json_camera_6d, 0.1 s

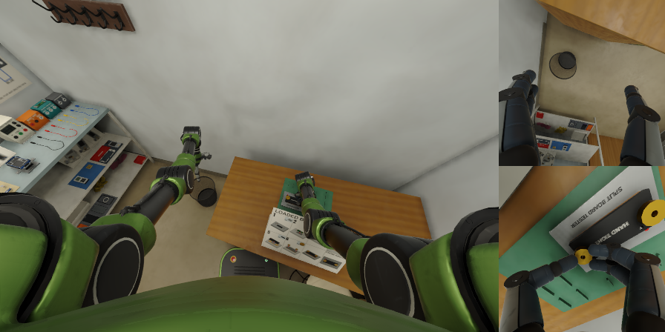R 333 231 1051, 0 51 86, -64 -66 40, 14, tips 0 -14 126, 12 17 131, -12 17 131. L -287 13 994, 0 52 86, -3 85 -52, 126, tips 0 75 145, 12 -74 147, -12 -74 147. Base. Camera 1062, 0 -52 -86
{"right": {"position": [0.333, 0.231, 1.051], "rotation": [-0.772, 0.549, -0.320, -0.635, -0.663, 0.396], "gripper": 0.014, "thumb": [0.000, -0.014, 0.126], "index": [0.012, 0.017, 0.131], "middle": [-0.012, 0.017, 0.131]}, "left": {"position": [-0.287, 0.013, 0.994], "rotation": [1.000, 0.027, -0.016, -0.031, 0.855, -0.518], "gripper": 0.126, "thumb": [0.000, 0.075, 0.145], "index": [0.012, -0.074, 0.147], "middle": [-0.012, -0.074, 0.147]}, "base": [0.000, 0.000, 0.000]}

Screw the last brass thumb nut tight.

{"right": {"position": [0.332, 0.233, 1.052], "rotation": [-0.984, 0.154, -0.094, -0.181, -0.844, 0.506], "gripper": 0.000, "thumb": [0.000, -0.003, 0.121], "index": [0.012, 0.005, 0.125], "middle": [-0.012, 0.005, 0.125]}, "left": {"position": [-0.287, 0.013, 0.994], "rotation": [1.000, 0.027, -0.016, -0.031, 0.854, -0.519], "gripper": 0.126, "thumb": [0.000, 0.075, 0.145], "index": [0.012, -0.074, 0.147], "middle": [-0.012, -0.074, 0.147]}, "base": [0.000, 0.000, 0.001]}
